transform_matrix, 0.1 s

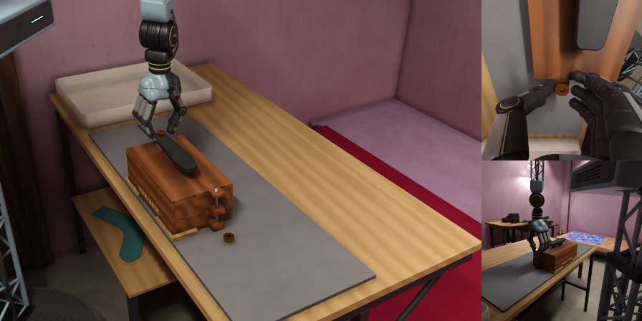R 393 338 149, -2 -2 -100, -73 -68 3, 34, tips 0 -30 176, 30 27 178, 0 28 178, -30 27 178. Camera 889 -1025 891, -16 85 -51, 98 20 2
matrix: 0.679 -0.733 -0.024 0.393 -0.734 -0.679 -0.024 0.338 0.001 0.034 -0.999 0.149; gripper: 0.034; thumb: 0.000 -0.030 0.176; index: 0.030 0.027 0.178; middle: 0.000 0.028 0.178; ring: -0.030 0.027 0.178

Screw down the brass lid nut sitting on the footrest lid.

matrix: 0.679 -0.734 -0.024 0.393 -0.734 -0.678 -0.024 0.338 0.001 0.034 -0.999 0.149; gripper: 0.018; thumb: 0.000 -0.022 0.176; index: 0.030 0.021 0.178; middle: 0.000 0.021 0.178; ring: -0.030 0.021 0.178
